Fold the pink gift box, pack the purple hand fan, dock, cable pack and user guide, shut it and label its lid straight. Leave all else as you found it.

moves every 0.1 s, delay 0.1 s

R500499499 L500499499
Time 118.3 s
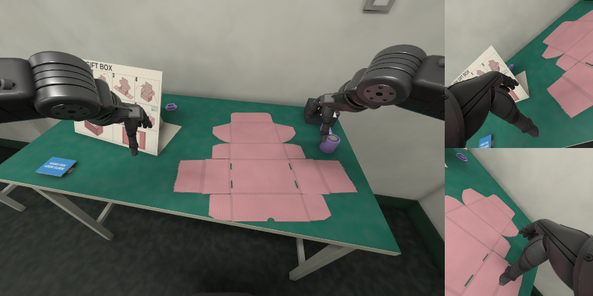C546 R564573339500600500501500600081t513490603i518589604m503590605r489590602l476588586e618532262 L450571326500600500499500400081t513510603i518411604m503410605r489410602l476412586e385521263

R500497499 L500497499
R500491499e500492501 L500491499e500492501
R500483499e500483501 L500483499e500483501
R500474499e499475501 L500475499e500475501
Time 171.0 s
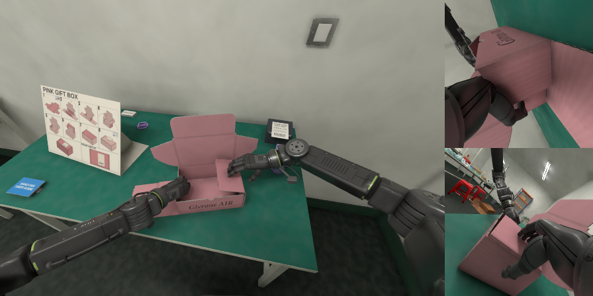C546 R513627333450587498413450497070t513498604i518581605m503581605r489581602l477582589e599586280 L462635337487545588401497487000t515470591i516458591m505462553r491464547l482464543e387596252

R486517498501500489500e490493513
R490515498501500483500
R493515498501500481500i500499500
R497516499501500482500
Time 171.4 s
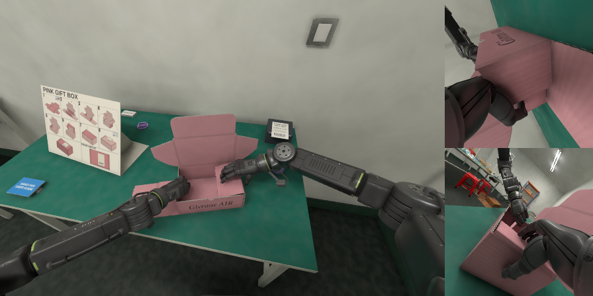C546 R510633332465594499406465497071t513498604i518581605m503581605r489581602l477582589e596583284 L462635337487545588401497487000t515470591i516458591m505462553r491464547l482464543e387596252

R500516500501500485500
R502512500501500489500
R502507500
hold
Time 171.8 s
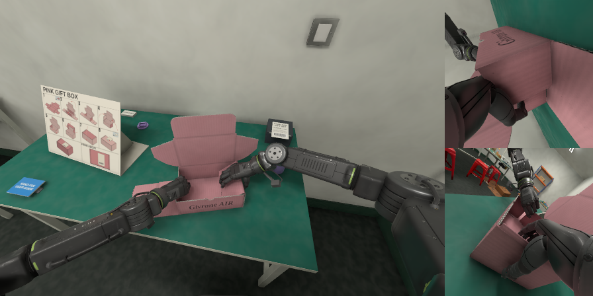C546 R511638333479598500402479497070t513498604i518581605m503581605r489581602l477582589e594580287 L462635337487545588401497487000t515470591i516458591m505462553r491464547l482464543e387596252

hold
hold
R498501499500500496500t500504500i500496500r500497500l500498501
R496501499500499493500t500506500i500494500r500495500l500496502
R495501499500499490500i500499500r500495500
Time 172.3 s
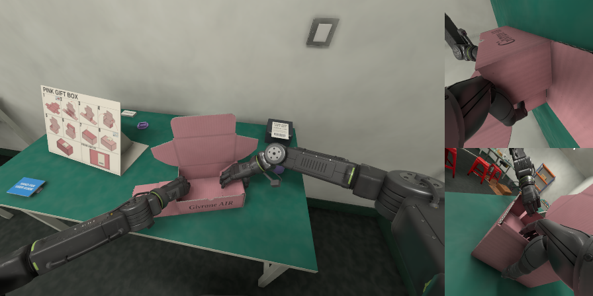C546 R510638333482598500402482497068t513500604i518579605m503581605r489580602l477581589e593579289 L462635337487545588401497487000t515470591i516458591m505462553r491464547l482464543e387596252

R496501500501499488500t500501500i500499500r500495500l500495502
R498502500501499487500t500507501i500495501m500498500e489483513
R500502499501498486500r500499500
R500503499501498487500t500508500i500495500m500497500r500499500l500498500
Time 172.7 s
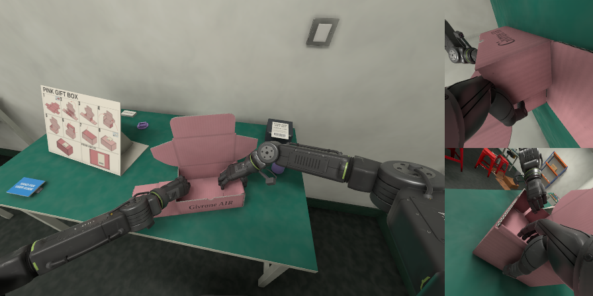C546 R510639333495600500400495495062t513504605i517576605m504580605r489575602l476576592e590573293 L462635337487545588401497487000t515470591i516458591m505462553r491464547l482464543e387596252

R500503499501499488500i500496500r500499500
R500503499501499491500t500504500
R500503499500499493500r500499500
R501503499500498496500r500499500
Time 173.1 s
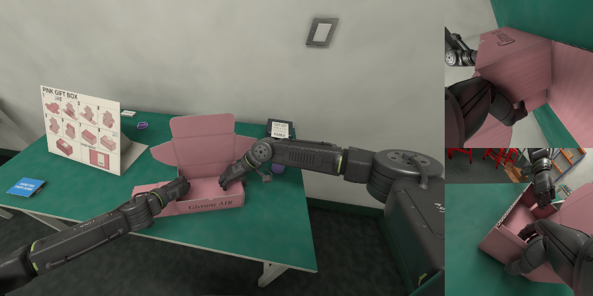C546 R511640333507600501400507494055t513508604i517574605m504578605r489574602l477574591e587571295 L462635337487545588401497487000t515470591i516458591m505462553r491464547l482464543e386596252

R501502499500498498500
R502502499500498500500r500499500
R503502499500499502500i500497500r500499500
R504502499500499503500
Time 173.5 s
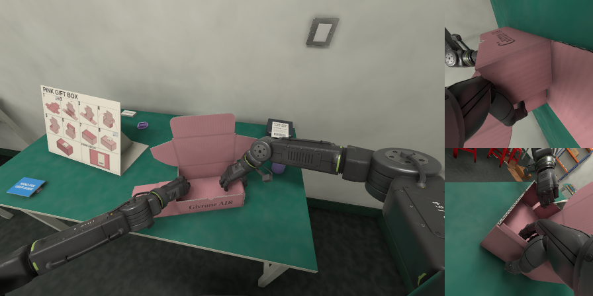C546 R512640333508600501401508491053t513510605i517574605m504578605r489574602l476574591e588571295 L462635337487545588401497487000t515470591i516458591m505462553r491464547l482464543e387596252

R504501500500499503500t500504500i500493500m500496500r500499500l500496500
R504500500500498503500
R504500500500498504500m500496500r500499500
R505500500499499504500t500505499i500495500m500496500r500499500l500497500
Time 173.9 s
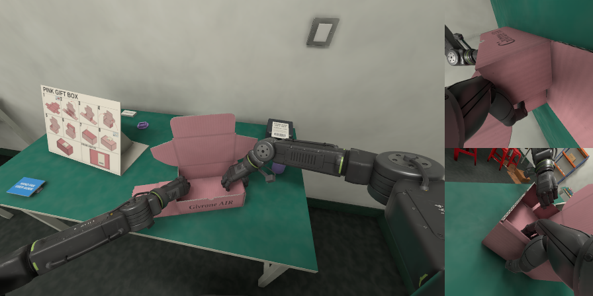C546 R514640333504600501401504489047t513513605i517570606m504574605r490573602l477570592e589573293 L462635337487545588401497487000t515470591i516458591m505462553r491464547l482464543e387596252

R505499500499499504500t500505499i500495500m500496500l500497500
R505499500500499504500t500505499i500494499m500496499r500499500l500496500
R504499500t500504499i500494499m500496499l500497500
R503500499500500502500t500503500i500494500m500497500r500499500l500497500
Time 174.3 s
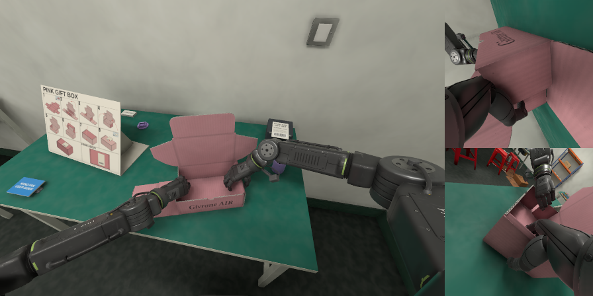C546 R515640333499600500401499488038t513518604i517567605m504570605r490572602l476567591e591574292 L462635337487545588401497487000t515470591i516458591m505462553r491464547l482464543e387596252

R501499499t500505500i500494500m500497501r500499500l500497500
Rt500505499i500493499m500497500r500499500
Rt500507499i500492499m500496500r500498500l500497500 L500500499500500500500
Rt500507498i500491498m500495499l501497500
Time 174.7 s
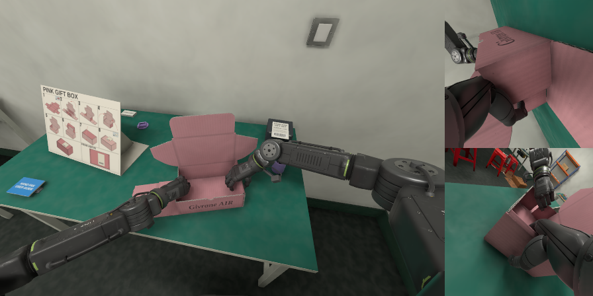C546 R515640333498600500401498488029t513523603i518564605m504566605r490571602l476563591e591574292 L462635337487545588401497487000t515470591i516458591m505462553r491464547l482464543e387596252

Rt501507499i500491499r500498500l501497500
Rt501507499i500490499m500496500r500498500l500497500
Rt501508498m500497500r500498500 Lt500490495i502509494
Rt501509497i499489498m500496499r500498500l500497500
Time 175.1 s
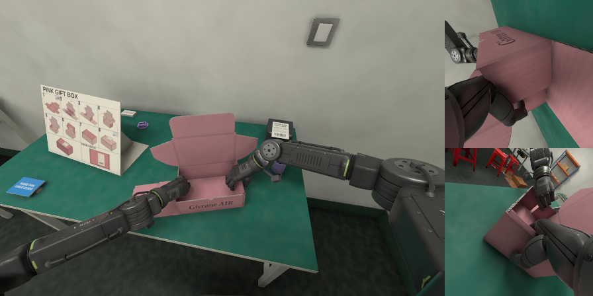C546 R515640333498600500401498488021t513528603i518560605m504562605r490568602l477560591e592574291 L462635336487546588401497487000t515470591i516458591m505462553r491464547l482464543e387596252

Rt501511496i499488497m500495499r500498500l500497500
R501500499t501512496i499488497r500497500 L500500500503500500500
R503500499t501513496i500488497l500498500 L500502501506501500500
Rt501514495i500488497m500496499r500497500
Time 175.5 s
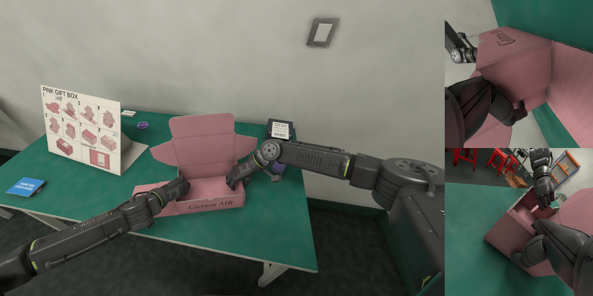C546 R516640333498600500401498488017t513529602i517558605m504559604r490566602l477557592e592574291 L462635336487545588401497487000t515470591i516458591m505462553r491464547l482464543e387596251

Rt502514495i500487497m500495499r500497500l500498500
R501500500t501514495i499485496m500494499r500497500
Rt501515494i499484495r500497499
Rt502516493i499484495m500494498r500497499l501498500
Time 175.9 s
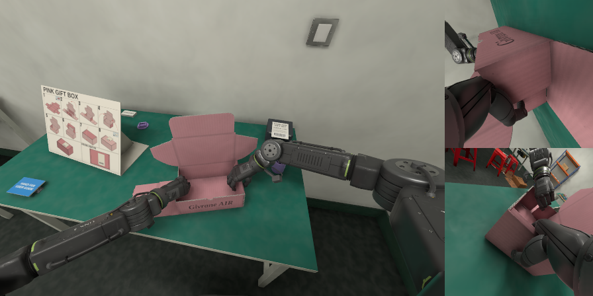C546 R516641333498600500401498488013t513532602i518557605m504558605r490562602l477556592e592575291 L462635337487544589401497487000t515470591i516458591m505462553r491464547l482464543e387596252

Rt502518493i499483495m500493498r500497499
hold
Rt502519491i499483494r500498500l500498500
Rt502521490i500481494m500493498r500498500
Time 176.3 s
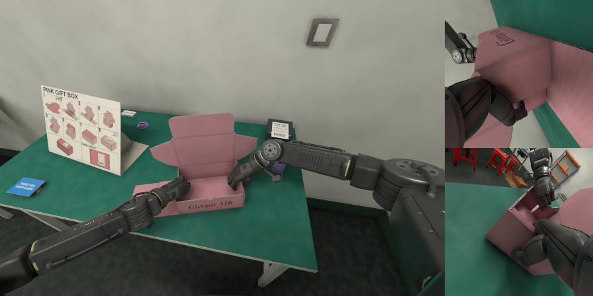C546 R516641333498600500401498488011t513533602i517556606m503556605r490559601l477555592e592575291 L462635337487544589401497487000t515470591i516458591m505462553r491464547l482464543e387596252

Rt503522489i500481493m500492497
Rt503522489i500481493r500498500l500497499
R498504499500500495500t502519491i499483494m500494498
R498509499501500489500t501512495i498487496m500496499l500498500
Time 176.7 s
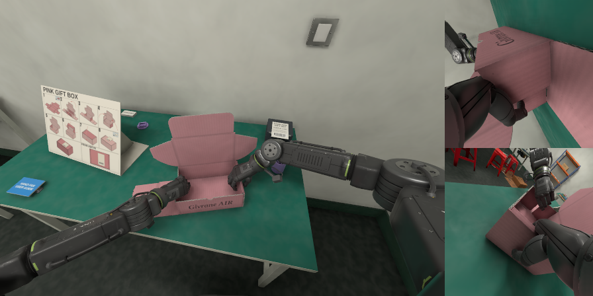C546 R516641334498600500401498488008t513534602i519554606m503555605r490557601l477554592e591574292 L462635337487544589401497487000t515470591i516458591m505462553r491464547l482464543e387596252

R498510499502500488500t501508498i498490497m500498500l500499500
R498506499t500505499i499492498m500499500
Rt500502499i500495498m500501500r500501501
Rt500502499i500497499
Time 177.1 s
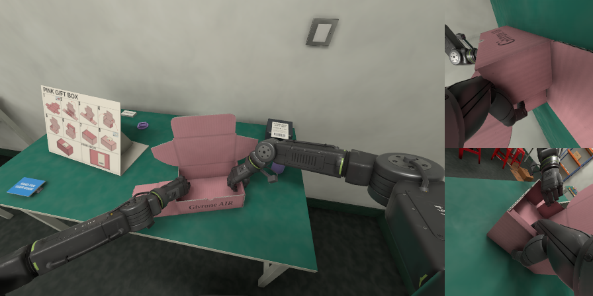C546 R516643334510600502401510488009t513531603i518552605m503554605r490557601l477553591e589573294 L462635337487545589401497487000t515470591i516458591m505462553r491464547l482464543e387596252

Rt500502499i500498499
Rt500501500i500498500
Rt500503500
Rt502513495i499492498m500497499r500498500
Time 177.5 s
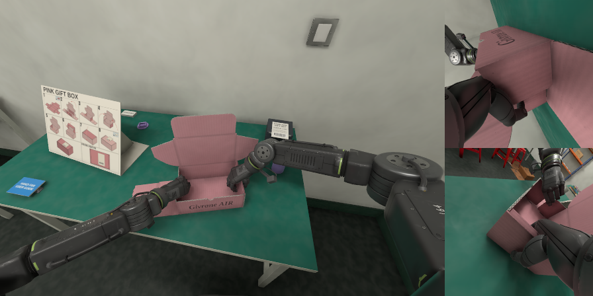C546 R516643334510600502401510488012t513530603i518553605m503555604r490558602l477553591e588573294 L462635337487545589401497487000t515470591i516458591m505462553r491464547l482464543e387596252

Rt504526488i499485495m501494498r500496499l500499500
R501499499t505532481i499481492m501491497r500495499
R500497499499500501500t505530482m500493497r500495499
R499496499499500502500i499482492m500493498l500499500
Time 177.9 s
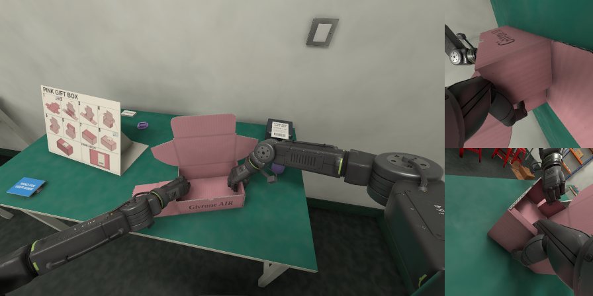C546 R516643334510599502401510488004t513535602i517551605m504552604r490554601l477552591e588573294 L462635337487544589401497487000t515470591i516458591m505462553r491464547l482464543e386596252

R498496499499500503500i499481492r500497500l500499500
Rt505528483
Rr500497499l500499500
Rr500497499l500499500
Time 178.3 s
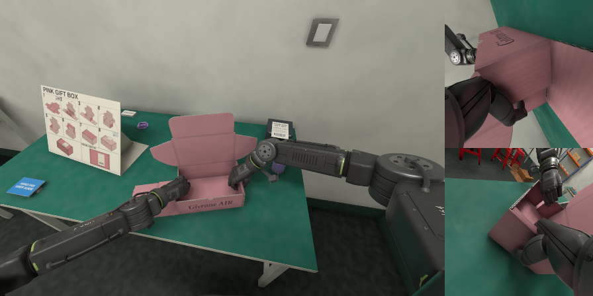C546 R516642333507600501401508488004t512534602i513550605m503551604r490551601l477551591e589573293 L462635337487544589401497487000t515470591i516458591m505462553r491464547l482464543e387596252

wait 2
R499502500500501502500t505526485i503484493m500495497r500498500l500499500
R499506500t503519491i503487496m500497499r500499500
R500509499500501504500t503514494i503490497m500499499
R500510499499500505500t502511496i501493498
